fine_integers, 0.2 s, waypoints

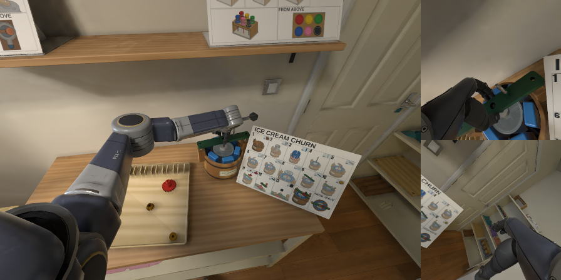R 357 -402 1279, 26 -33 -91, 89 -29 36, 96, tips 15 -12 123, 21 106 124, 4 106 125, -13 107 122, -28 104 102. L 678 119 1058, 2 -3 -100, -86 -51 0, 30, tips 15 -25 125, 24 -69 125, 6 -70 125, -10 -43 56, -22 -42 51. Base. Camera 113 21 1597, 69 20 -69, 28 -96 0
35726,-40201,127916,22311,15381,388,9600,1494,-1203,12306,2111,10564,12424,395,10632,12533,-1254,10668,12163,-2815,10435,10223,67756,11946,105760,27195,-15421,467,2984,1478,-2468,12457,2361,-6943,12513,579,-6963,12479,-977,-4302,5598,-2205,-4171,5071,0,0,0

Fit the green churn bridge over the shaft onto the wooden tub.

35695,-40164,127943,22321,15389,456,9600,1492,-1200,12307,2112,10562,12425,393,10631,12533,-1256,10665,12164,-2816,10434,10224,67784,11915,105386,27319,-15382,373,1559,1655,-5792,11253,2177,-5292,12002,526,-5301,11809,-986,-4322,5593,-2177,-4171,5063,-1,0,6
